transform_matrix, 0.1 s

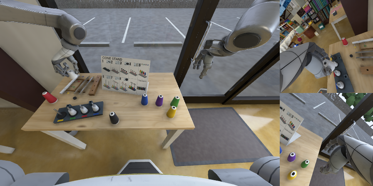R 523 -303 366, 0 -1 -100, 98 -17 0, 60, tips 12 12 134, 26 89 136, 7 89 135, -11 43 71. L 578 378 323, 0 1 -100, 40 -91 -1, 28, tips 15 -28 134, 26 -72 135, 7 -73 136, -11 -47 60. Base. Camera 135 -2 639, 67 -1 -74, -2 -100 0
right matrix: 0.174 0.985 0.003 0.523 0.985 -0.174 -0.007 -0.303 -0.006 0.004 -1.000 0.366; gripper: 0.060; thumb: 0.012 0.012 0.134; index: 0.026 0.089 0.136; middle: 0.007 0.089 0.135; ring: -0.011 0.043 0.071
left matrix: 0.915 0.404 -0.005 0.578 0.404 -0.915 0.010 0.378 0.000 -0.011 -1.000 0.323; gripper: 0.028; thumb: 0.015 -0.028 0.134; index: 0.026 -0.072 0.135; middle: 0.007 -0.073 0.136; ring: -0.011 -0.047 0.060
base: 0.000 0.000 0.000

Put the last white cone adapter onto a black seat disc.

right matrix: 0.175 0.985 0.003 0.523 0.985 -0.175 -0.008 -0.302 -0.008 0.004 -1.000 0.366; gripper: 0.061; thumb: 0.012 0.013 0.134
left matrix: 0.941 0.339 -0.005 0.557 0.339 -0.941 0.010 0.417 -0.001 -0.011 -1.000 0.295; gripper: 0.013; thumb: 0.015 -0.036 0.132; index: 0.026 -0.070 0.134; middle: 0.007 -0.067 0.134
